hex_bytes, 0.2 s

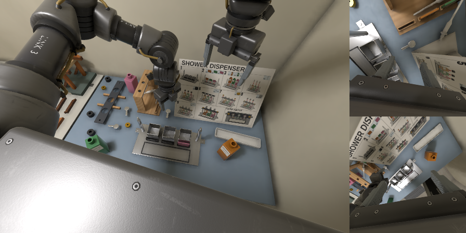R 143 285 334, 0 100 0, 73 0 -68, 110. L -28 541 406, 1 100 7, 75 -5 66, 64. Base. Camera 677, 0 85 53, 100 0 0

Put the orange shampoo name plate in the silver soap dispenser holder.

800800800800800800000A648DE9288407EC4E16AE800800800
